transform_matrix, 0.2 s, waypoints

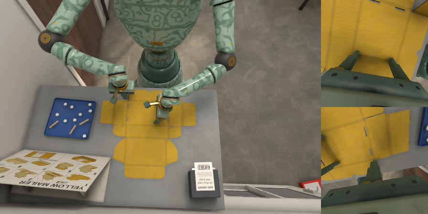R 406 -139 78, 1 -1 -100, 3 -100 1, 0. L 460 16 17, 1 -31 -95, -100 -3 0, 86. Base. Camera 833 68 1029, -37 -3 -93, -6 100 -1
right matrix: 0.999 0.031 0.008 0.406 0.031 -1.000 -0.006 -0.139 0.008 0.006 -1.000 0.078; gripper: 0.000
left matrix: 0.029 -1.000 0.009 0.460 -0.949 -0.030 -0.313 0.016 0.313 0.001 -0.950 0.017; gripper: 0.086
base: 0.000 0.000 0.000

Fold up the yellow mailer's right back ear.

right matrix: 1.000 0.031 0.005 0.445 0.031 -0.999 -0.008 -0.161 0.004 0.008 -1.000 0.083
left matrix: 0.030 -1.000 -0.001 0.459 -0.951 -0.029 -0.309 0.017 0.309 0.010 -0.951 0.004; gripper: 0.087
